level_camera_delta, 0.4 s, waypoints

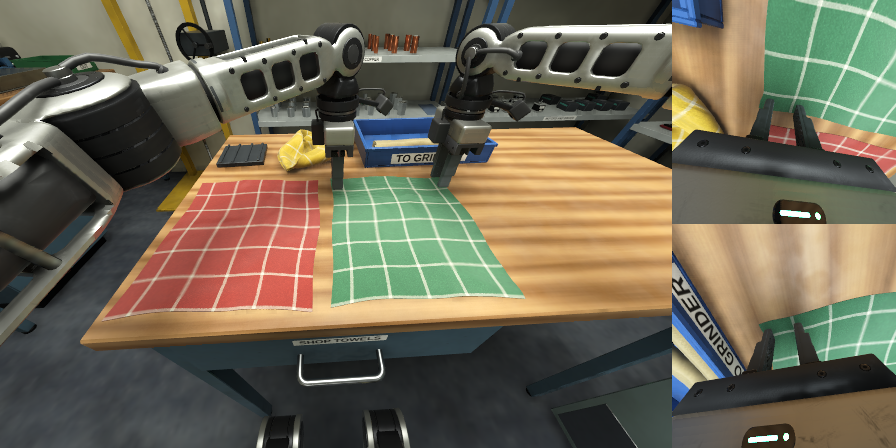R 219 247 412, 0 100 0, 6 0 -100, 29. L 2 247 402, 0 100 -1, 6 -1 -100, 29. Base. Head -3 43. Camera 1120, 0 68 73, 100 0 0

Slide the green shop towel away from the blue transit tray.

R500496498500499500523 L500496498501499500523 B499500500 E501500
